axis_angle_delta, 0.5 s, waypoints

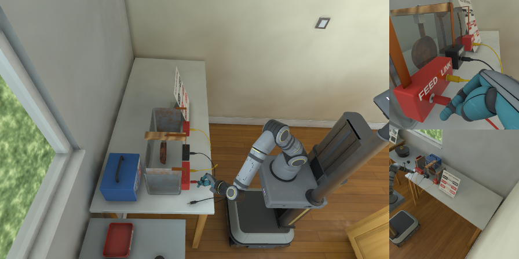R 539 119 902, 74 2 -67, 2 -100 -1, 0, tips 10 49 98, 19 20 93, 5 40 53. Base. Camera 627 629 1906, -6 -65 -76, -100 1 7

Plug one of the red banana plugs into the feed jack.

position: 0.0 -0.5 0.5; rotation: -0.74 -0.09 -0.67 0.5; gripper: 1.1; thumb: -0.2 -3.0 0.5; index: -0.4 3.6 1.2; middle: 0.0 -0.4 0.7
